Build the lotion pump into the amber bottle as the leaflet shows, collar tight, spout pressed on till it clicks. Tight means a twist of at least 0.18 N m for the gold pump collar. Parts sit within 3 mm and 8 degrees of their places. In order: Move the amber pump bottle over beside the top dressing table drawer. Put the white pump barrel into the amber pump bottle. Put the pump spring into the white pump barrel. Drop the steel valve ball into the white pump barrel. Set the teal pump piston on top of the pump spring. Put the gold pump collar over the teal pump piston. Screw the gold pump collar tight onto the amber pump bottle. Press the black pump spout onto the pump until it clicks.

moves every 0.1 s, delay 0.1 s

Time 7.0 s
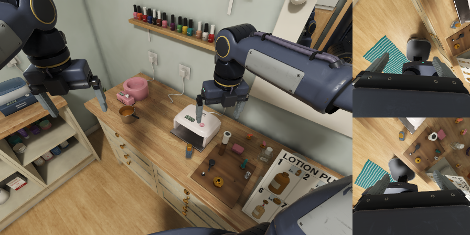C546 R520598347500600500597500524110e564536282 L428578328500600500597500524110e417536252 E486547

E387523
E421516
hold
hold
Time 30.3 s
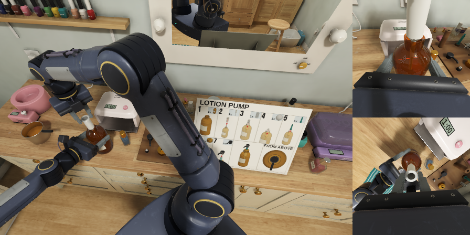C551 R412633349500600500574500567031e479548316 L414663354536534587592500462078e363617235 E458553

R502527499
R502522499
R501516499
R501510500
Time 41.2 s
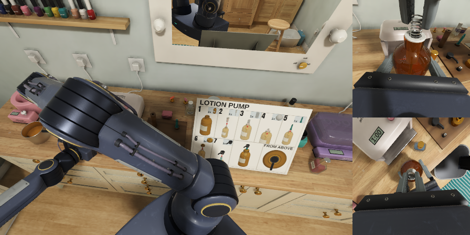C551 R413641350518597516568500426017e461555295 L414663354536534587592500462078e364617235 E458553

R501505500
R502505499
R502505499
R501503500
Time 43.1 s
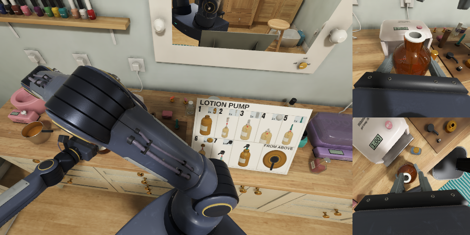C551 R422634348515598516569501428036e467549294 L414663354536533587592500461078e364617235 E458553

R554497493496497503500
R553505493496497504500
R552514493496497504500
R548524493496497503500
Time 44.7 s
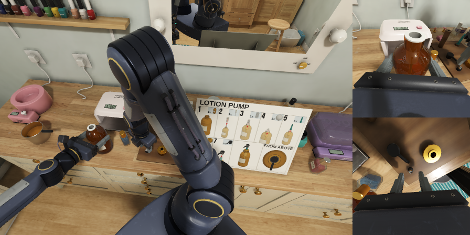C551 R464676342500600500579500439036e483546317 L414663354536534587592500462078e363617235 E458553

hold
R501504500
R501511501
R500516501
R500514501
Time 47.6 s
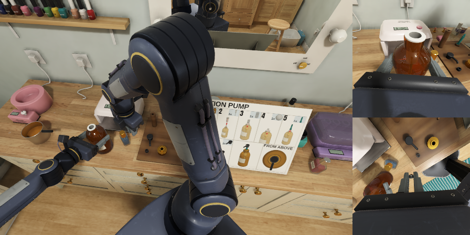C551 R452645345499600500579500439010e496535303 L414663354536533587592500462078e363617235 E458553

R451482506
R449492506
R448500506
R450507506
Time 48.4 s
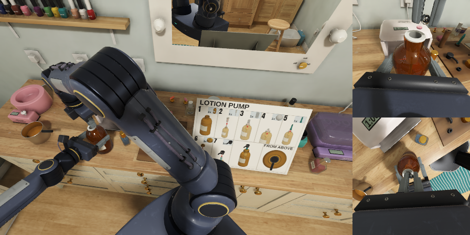C551 R414641349500600499579499439010e470549305 L414663354536533587592500461078e364617235 E458553

R500506500
hold
hold
R501499500500499500525
hold
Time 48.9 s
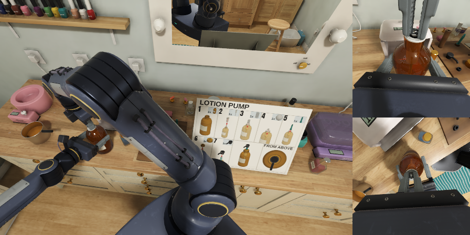C551 R412645349500600500579500439010e468551306 L414663354536533587592500462078e363617235 E458553

hold
hold
hold
hold
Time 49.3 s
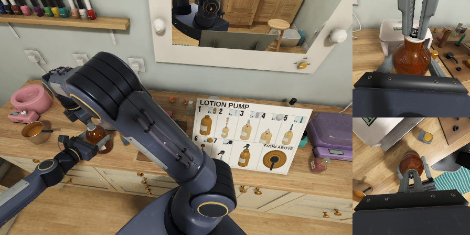C551 R412645350500600500580500440010e468551306 L414663354536533587592500461078e363617235 E458553

hold
hold
R502498499
R503488500500502500500
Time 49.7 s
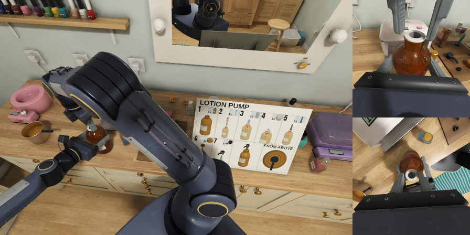C551 R412645350500600500580500440035e468551306 L414663354536533587592500462078e363617235 E458553

R508480502500504500500
R525486507500509500500
R543499512500513500500
R553507516500516500500
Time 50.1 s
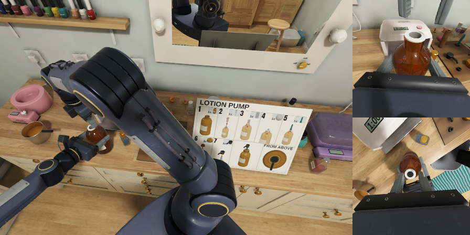C551 R416639351500600500576500435035e472548305 L414663354536533587592500461078e364617235 E458553

R555510516500517500500
R554511516500517500500
R552511515500517500500
R553512516500517499500
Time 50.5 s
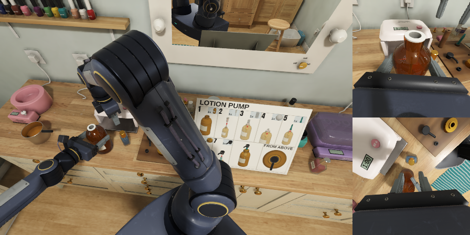C551 R438643357499600500558500419035e482543307 L414663354536534587592500461078e363617235 E458553

R552512515501516499500
R553513515501517500500
R551512514500516500500
R552513515500517500500
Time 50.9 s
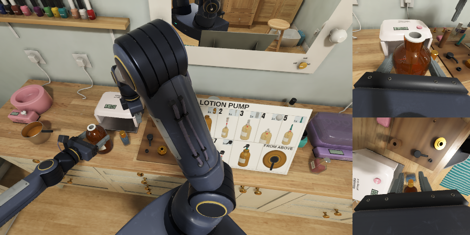C551 R459649364500600500537500407035e489540311 L414663354536534587592500462078e363617235 E458553

R552514516500517500500
R552515515500517500500
R550515515500516499500
R547515514500516499500
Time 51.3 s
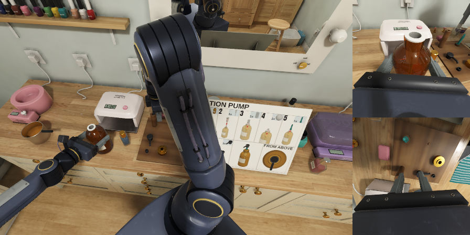C551 R481655371499600500513500401035e495541317 L414663354536534587592500462078e363617235 E458553

R541515512500515500500
R527515507501511500500
R513514502501506500500
R503509499
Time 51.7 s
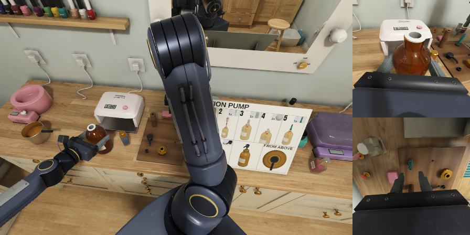C551 R497662376500600500493500400035e498544324 L414663354536534587592500462078e363617235 E458553

hold
hold
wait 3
R500499499
R499499499
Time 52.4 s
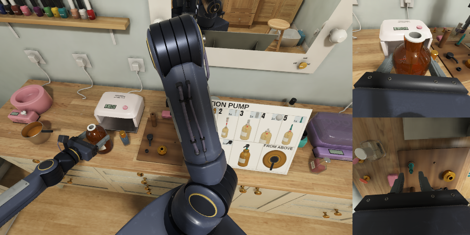C551 R498664376500600500491500400035e497545326 L414663354536534587592500462078e363617235 E458553

hold
hold
hold
R502513500
R502525500
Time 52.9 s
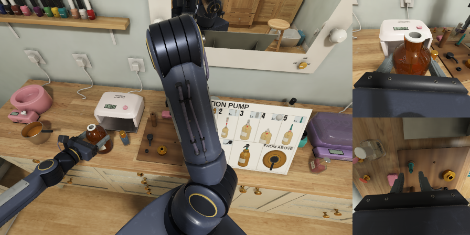C551 R497664376500600500491500400035e497545326 L414663354536534587592500462078e363617235 E458553

R502529500
R501522499
R501513499
hold
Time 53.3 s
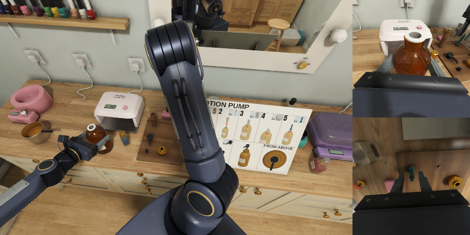C551 R498674376500600500491500400035e495550333 L414663354536534587592500461078e363617235 E458553

R500499499
hold
R500499499500501500471
hold
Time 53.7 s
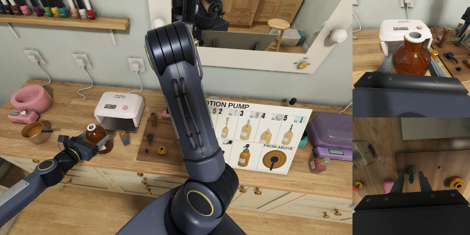C551 R498675376500600500491500400035e495551333 L414663354536534587592500461078e363617235 E458553

R500499500500500500500
hold
R501500499
hold
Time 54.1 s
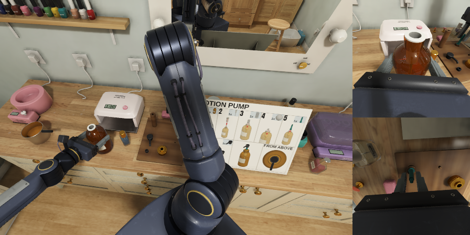C551 R498675376500600500490500400016e495551333 L414663354536534587592500461078e363617235 E458553

hold
hold
R500497499
R498486498500499500500
R493472497500497500500
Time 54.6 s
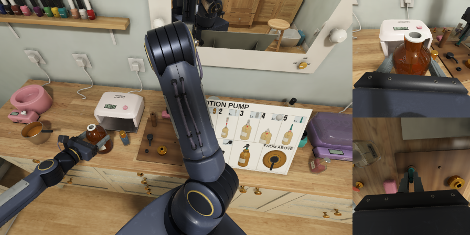C551 R498675376500600500491500400010e495551333 L414663354536534587592500462078e363617235 E458553

R479463493500492500500
R466462489500488500500
R457465486500487500500
R452467484500486500500
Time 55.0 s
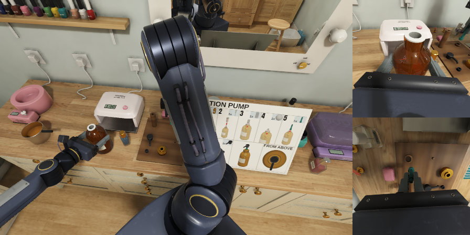C551 R490662374500600500501500400010e495544323 L414663354536533587592500462078e363617235 E458553

R452471484500486500500
R451473484500486500500
R450474484499486500500
R449476483499486500500
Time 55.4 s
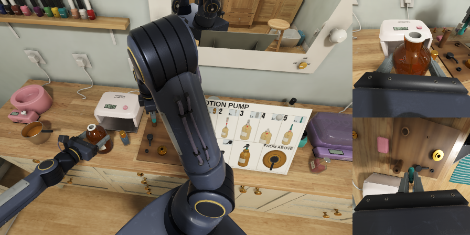C551 R469649367500600501521501402010e492539312 L414663354536533587592500462078e363617235 E458553

R449477483500486500500
R449478483500486500500
R449479483500486500500
R448480483500486501500
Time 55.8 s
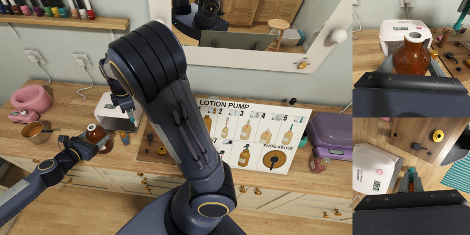C551 R448640361500600500540500408010e486540306 L414663354536533587592500462078e363617235 E458553

R447481483500485501500
R448483483500486501500
R450488484500486500500
R456494485500487500500
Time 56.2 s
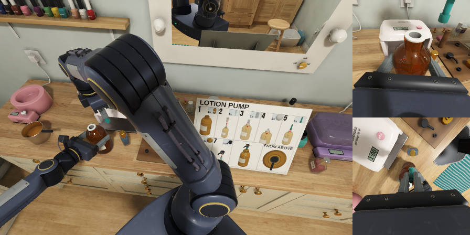C551 R426632354500600500558500419010e478543303 L414663354536533587592500462078e363617235 E458553

R470504490500490500500
R487511495500495501500
R497509499
R501503500
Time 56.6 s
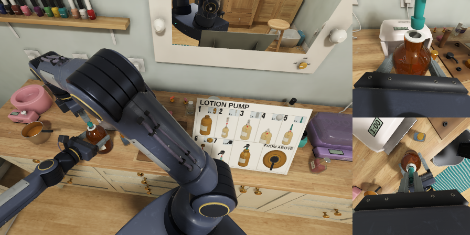C551 R412633349501600500569500428010e471548303 L414663354536533587592500461078e364617235 E458553

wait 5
R502499500
hold
hold
hold
R502500500
R502501499
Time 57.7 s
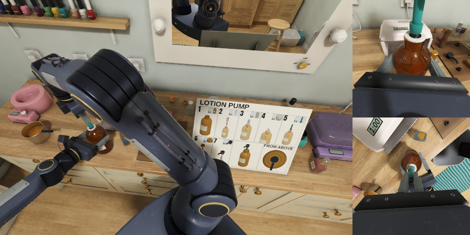C551 R412634349500600500569500428010e471548303 L414663354536533587592500462078e363617235 E458553

R502502499
R502503499
R502504500
R501504500
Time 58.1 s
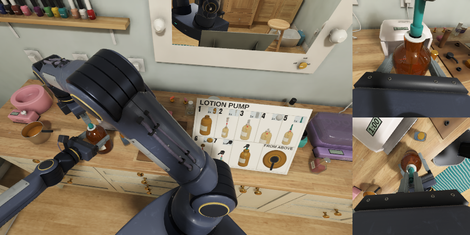C551 R413635349500600500569500428010e471548303 L414663354536533587592500462078e363617235 E458553

R501505500
R501505499
R502505499
R501504500
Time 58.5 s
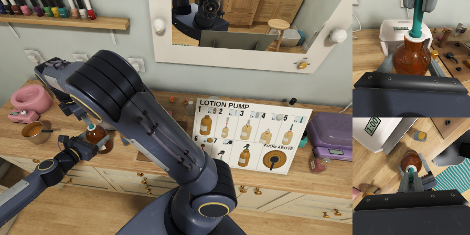C551 R413637349500600500569500428010e470549304 L414663354536533587592500462078e363617235 E458553

R501504500
R501504500
R502505499
R502505499
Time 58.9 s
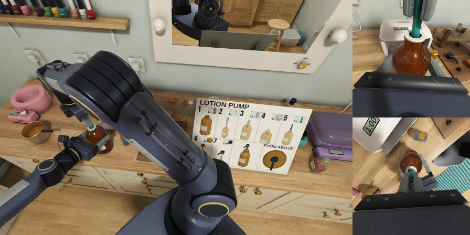C551 R413639349500600500569500428010e469550304 L414663354536533587592500462078e363617235 E458553

hold
R501501500
hold
hold
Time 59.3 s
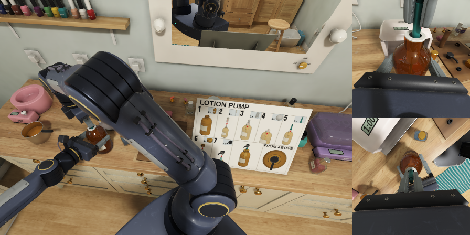C551 R413641349500600500569500428010e469550304 L414663354536533587592500462078e363617235 E458553

R501500500500499500540
R501500500500500500540
R501499499500500500540
R502499499500500500540
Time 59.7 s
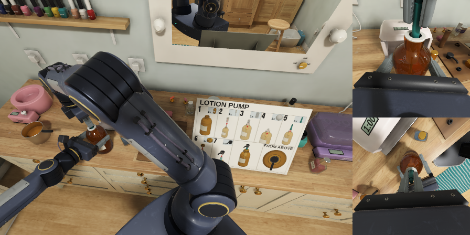C551 R413641350500600500569500428014e469550304 L414663354536533587592500462078e363617235 E458553

R502499499500500500540
R501499500500500500528
hold
hold
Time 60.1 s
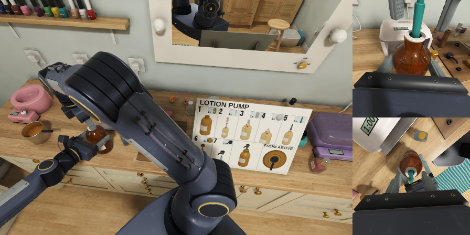C551 R413641349500600500570500428050e469550304 L414663354536533587592500462078e363617235 E458553

hold
hold
R502498499
R502487499500498500500
R505475499500496500500
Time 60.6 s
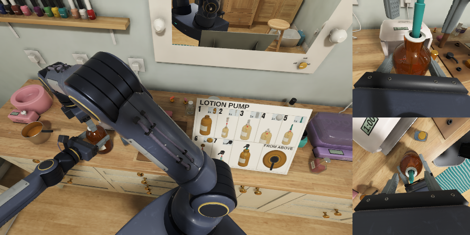C551 R413640349500600500570500428064e469550304 L414663354536533587592500462078e364617235 E458553

R517467498500490501500
R532469497500484501500
R545483496500480500500
R550501495500480499500
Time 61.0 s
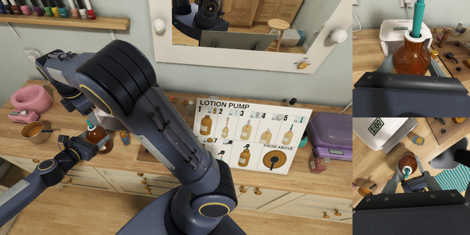C551 R419629349499600500579500438064e478543303 L414663354536533587592500461078e364617235 E458553

R551514494500480499500
R551520494500480500500
R549524494500480500500
R549527495500480500500
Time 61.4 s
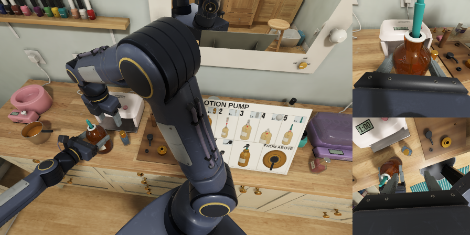C551 R439633347500600500593500464064e494536304 L414663354536533587592500461078e363617235 E458553

R546529495500480500500
R544531495500480500500
R543533495500480499500
R542534495500480499500
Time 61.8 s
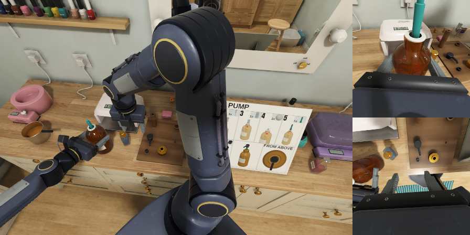C551 R458645345499600500600501492064e504535308 L414663354536534587592500462078e363617235 E458553

R539536495500481500500
R536537496500481500500
R532539496500480500500
R524537497500481500500
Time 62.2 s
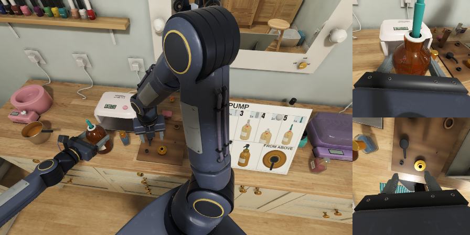C551 R474661343500600500598500521064e506536314 L414663354536534587592500462078e363617235 E458553

R514530497500486500500
R506521499501492500500
R502510499
hold
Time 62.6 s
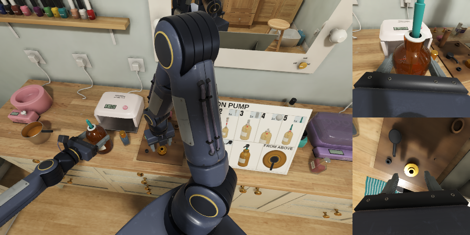C551 R481674342500600500591500540064e501542323 L414663354536534587592500461078e363617235 E458553

hold
hold
R501500500
hold
R500506500
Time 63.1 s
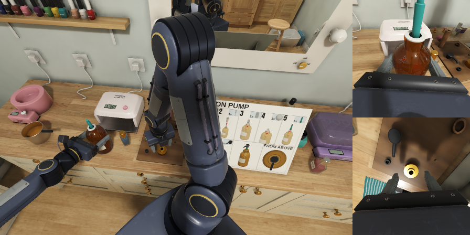C551 R481675343500600500591500541064e500542323 L414663354536534587592500462078e363617235 E458553

R500517500
R500523500
R501522500
R501515499
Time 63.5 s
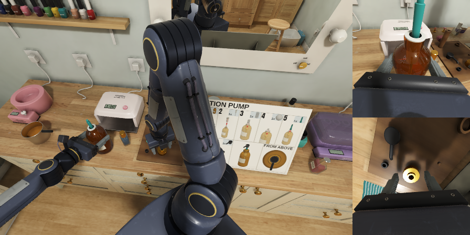C551 R481681343500600500591500541064e496546328 L414663354536534587592500461078e363617235 E458553

R501507499
hold
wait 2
R501500499500500500468
hold
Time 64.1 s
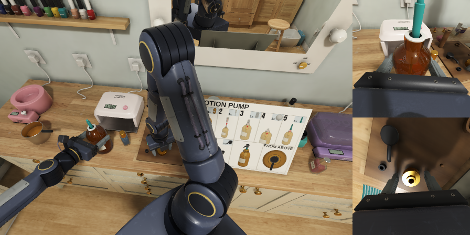C551 R481684343500600500591500541064e493549330 L414663354536534587592500462078e363617235 E458553

hold
hold
hold
hold
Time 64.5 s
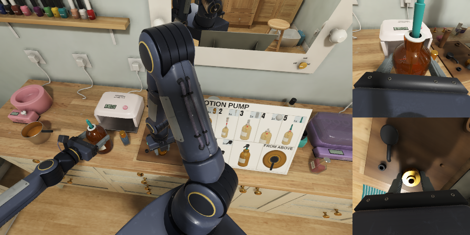C551 R481685343500600500591500541042e493549330 L414663354536534587592500462078e363617235 E458553

R500497500500499500500
R499485500500497500500
R495472500500493500500
R485461500500481500500
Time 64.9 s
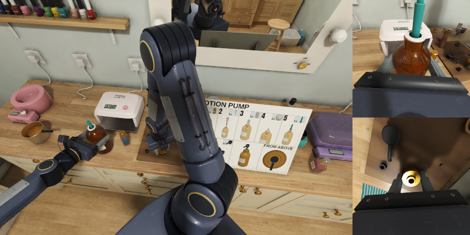C551 R481682343500600500591500542042e495548329 L414663354536534587592500461078e363617235 E458553

R474457502500470500500
R466455503500464500500
R463459503500464500500
R460460503500464500500
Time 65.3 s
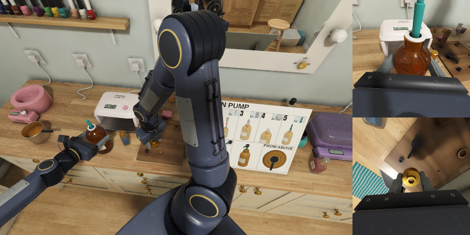C551 R471665344500600500569500572042e505540321 L414663354536533587592500462078e363617235 E458553

R459462504500464500500
R458463504500464500500
R457464503500463500500
R456465503500463500500
